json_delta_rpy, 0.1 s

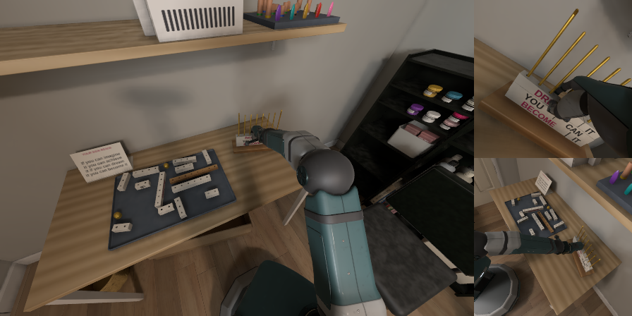R 597 525 839, 18 23 -96, 74 61 28, 0, tips 21 61 113, 23 94 126, 5 30 77. Base. Head 35 49. Camera 4 218 1437, 54 38 -75, 58 -81 0

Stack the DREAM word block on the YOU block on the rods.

{"arm": {"thumb": {"thumb_x": -4.0, "thumb_y": -10.7, "thumb_z": 6.4}, "index": {"index_x": 0.7, "index_y": 8.9, "index_z": -1.0}}}
